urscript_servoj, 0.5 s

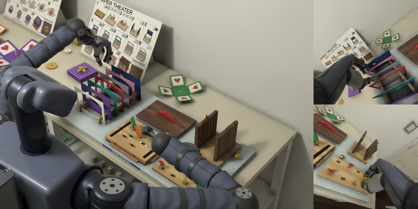R joints 80 56 -89 133 41 -89 92, 472 -200 913, 6 0 -100, 97 -23 6, 5, tips 15 33 124, 16 61 126, 6 43 74, -10 40 66, -21 39 60. L joints 79 45 -58 69 65 -73 12, 701 341 1011, 0 0 -100, -99 12 0, 16, tips 15 -31 124, 23 -63 125, 6 -62 125, -10 -40 66, -21 -39 59. Torso joints 646. Base. Camera -488 -757 2066, 64 45 -62, 57 -82 -1
servoj([1.4000, 0.9769, -1.5531, 2.3275, 0.7110, -1.5549, 1.6044]) # right
rq_move(243) # right
set_thumb([0.015, 0.033, 0.124]) # right
set_index([0.016, 0.061, 0.126]) # right
set_middle([0.006, 0.043, 0.074]) # right
set_ring([-0.010, 0.040, 0.066]) # right
set_little([-0.021, 0.039, 0.060]) # right
servoj([1.3771, 0.7799, -1.0092, 1.1982, 1.1421, -1.2731, 0.2088]) # left
rq_move(212) # left
set_thumb([0.015, -0.031, 0.124]) # left
set_index([0.023, -0.063, 0.125]) # left
set_middle([0.006, -0.062, 0.125]) # left
set_ring([-0.010, -0.040, 0.066]) # left
set_little([-0.021, -0.039, 0.059]) # left
set_torso([0.646])
set_base([0.000, 0.000, 0.0000])

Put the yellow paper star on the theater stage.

servoj([1.4013, 0.9817, -1.5514, 2.3254, 0.7136, -1.5464, 1.5941]) # right
rq_move(255) # right
set_thumb([0.015, 0.041, 0.124]) # right
set_index([0.017, 0.052, 0.126]) # right
set_ring([-0.010, 0.040, 0.065]) # right
set_little([-0.022, 0.039, 0.059]) # right
rq_move(213) # left
set_index([0.024, -0.063, 0.125]) # left
set_middle([0.006, -0.061, 0.125]) # left
set_base([0.000, 0.000, 0.0002])
